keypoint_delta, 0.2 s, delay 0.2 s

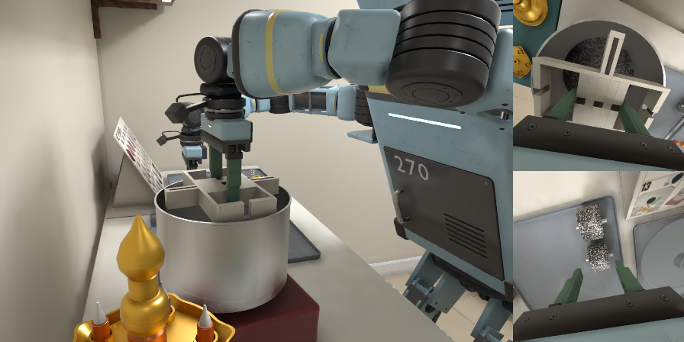R -189 354 1053, -1 100 -1, -29 1 96, 59. L -51 205 592, 0 100 0, -42 0 91, 72. Base. Camera 1261, 1 28 96, 100 -2 0

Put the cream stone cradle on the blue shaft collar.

R500500500 L500533499504501491495501509 B500500500
